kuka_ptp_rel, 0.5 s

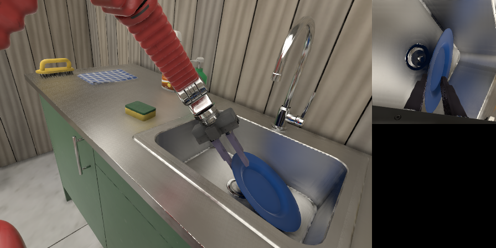R joints -7 36 98 -58 46 20, 682 -90 862, 31 -58 -76, 36 -66 65, 31. Camera 192 -282 1243, 67 57 -47, 69 -72 10

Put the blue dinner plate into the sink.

PTP_REL {A1 -1.85, A2 3.40, A3 1.90, A4 -3.86, A5 -1.53, A6 7.39}
GRIP(30.2)
